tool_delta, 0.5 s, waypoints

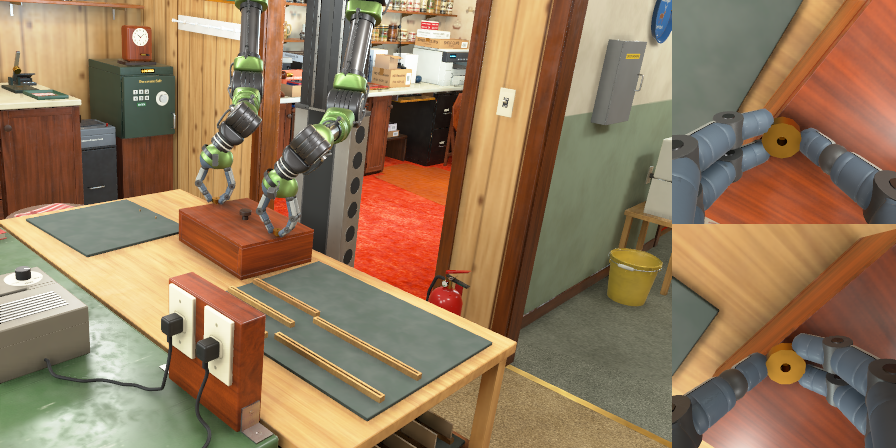R -290 564 1721, 1 100 -1, 100 -1 8, 16, tips 0 -18 144, 12 14 146, -12 16 146. L -98 563 1508, 0 100 -1, -96 1 28, 16, tips 0 18 145, 12 -15 146, -12 -16 147. Base. Camera 675, 3 34 94, 100 -9 0

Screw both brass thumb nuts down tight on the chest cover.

R500500500501501545505t500498500i500503501m500502500 L501501499499500544507t500504500i500496500m500496500 B500500500
